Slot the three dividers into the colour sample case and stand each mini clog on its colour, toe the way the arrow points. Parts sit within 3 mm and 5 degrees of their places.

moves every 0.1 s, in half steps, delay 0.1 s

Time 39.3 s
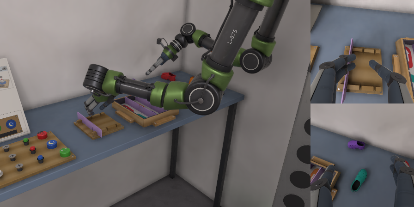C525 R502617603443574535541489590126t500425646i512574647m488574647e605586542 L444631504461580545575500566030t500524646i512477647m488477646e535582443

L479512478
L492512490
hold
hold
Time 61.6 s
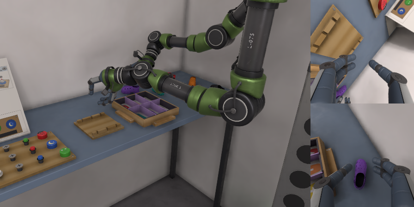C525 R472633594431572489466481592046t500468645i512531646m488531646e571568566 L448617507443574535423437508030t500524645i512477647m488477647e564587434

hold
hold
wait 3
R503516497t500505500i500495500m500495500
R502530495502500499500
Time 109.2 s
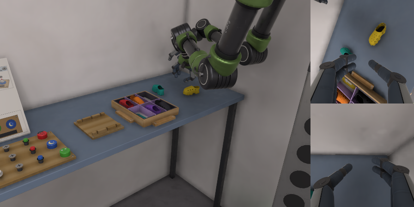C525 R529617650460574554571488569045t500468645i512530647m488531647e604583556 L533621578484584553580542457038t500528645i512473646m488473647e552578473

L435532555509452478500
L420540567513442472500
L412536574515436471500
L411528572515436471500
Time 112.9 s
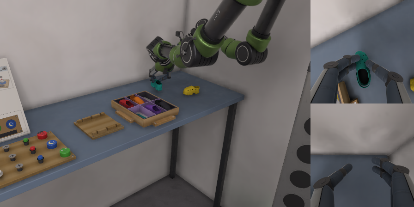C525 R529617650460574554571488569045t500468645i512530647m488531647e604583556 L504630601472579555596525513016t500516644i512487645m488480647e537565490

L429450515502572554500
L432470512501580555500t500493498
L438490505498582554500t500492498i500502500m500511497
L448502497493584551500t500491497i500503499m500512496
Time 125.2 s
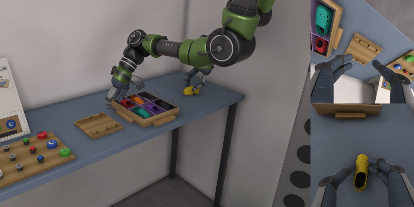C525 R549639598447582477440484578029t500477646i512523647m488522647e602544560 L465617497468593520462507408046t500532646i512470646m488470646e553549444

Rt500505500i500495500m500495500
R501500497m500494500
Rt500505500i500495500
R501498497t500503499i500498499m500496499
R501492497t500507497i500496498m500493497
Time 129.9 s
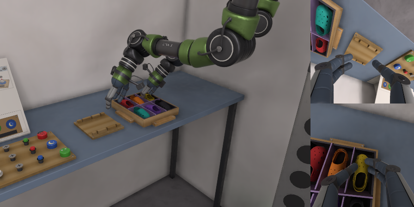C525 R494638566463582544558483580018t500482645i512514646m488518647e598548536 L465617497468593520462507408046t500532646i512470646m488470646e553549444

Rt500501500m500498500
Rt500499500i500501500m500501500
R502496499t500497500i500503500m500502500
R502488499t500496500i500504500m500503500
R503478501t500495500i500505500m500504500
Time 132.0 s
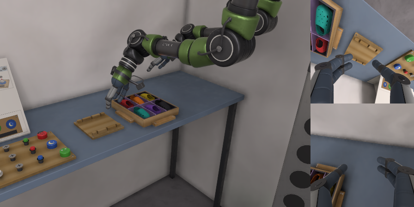C525 R502617603445577534554501584070t500456646i512543647m488543647e604548543 L465617497468593520462507408046t500532646i512470646m488470646e553549444

hold
hold
hold
hold
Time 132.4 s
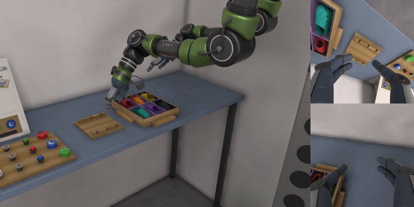C525 R502617603445577534554501584070t500456646i512543647m488543647e604548543 L465617497468593520462507408046t500532646i512470646m488470646e553549444

hold
hold
hold
hold
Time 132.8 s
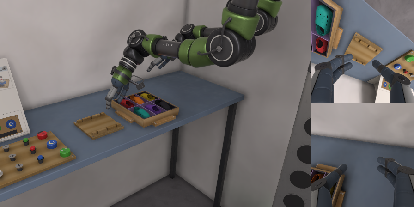C525 R502617603446577534554501584070t500456646i512543647m488543647e604548543 L465617497468593520462507408046t500532646i512470646m488470646e553549444

done
